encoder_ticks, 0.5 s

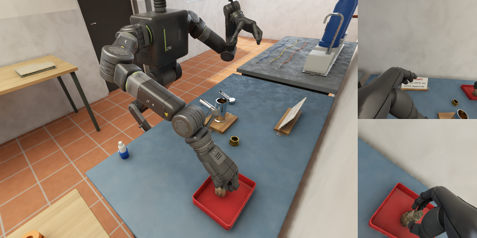R joints 93 50 -115 57 100 -33 10, 637 -451 66, 0 4 -100, 100 -6 0, 26, tips 16 26 125, 24 66 126, 7 67 125, -10 43 56, -22 42 51. L joints 42 32 -8 138 52 -95 76, 422 125 322, 21 -71 -67, -98 -18 -11, 96, tips 15 12 123, 21 -106 124, 4 -106 125, -13 -107 122, -28 -104 102. Torso joints 289. Base. Camera 762 -755 546, -54 59 -60, 77 64 -7
3104,2622,738,2691,3186,1675,2167,26,16,26,125,24,66,126,7,67,125,-10,43,56,-22,42,51,2531,2413,1953,3617,2643,968,2912,96,15,12,123,21,-106,124,4,-106,125,-13,-107,122,-28,-104,102,289,0,0,2048

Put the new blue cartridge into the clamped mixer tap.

3242,2737,668,2889,3043,1625,2346,44,15,18,125,23,76,126,7,76,125,-10,42,64,-21,39,59,2531,2413,1953,3618,2643,968,2912,96,15,12,123,21,-106,124,4,-106,125,-13,-107,122,-28,-104,102,290,0,0,2048
